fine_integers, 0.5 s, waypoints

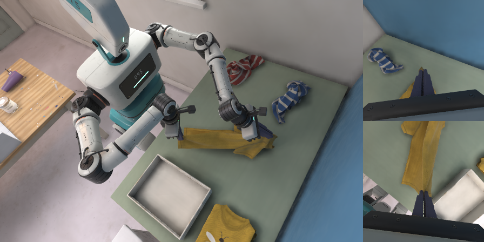R 388 -90 164, 0 0 -100, 57 -82 0, 3. L 700 103 165, 49 33 -81, 56 -83 0, 3. Base. Camera 770 -321 1004, -43 30 -85, 80 57 -20
38786,-8993,16364,-29974,-9295,-33,345,70044,10326,16519,-26996,-8314,-8890,267,0,0,0

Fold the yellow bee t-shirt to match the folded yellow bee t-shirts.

39409,-10719,22489,-29171,-11724,-4,210,66700,15046,22683,-25874,-10303,-8446,0,-23,-10,2
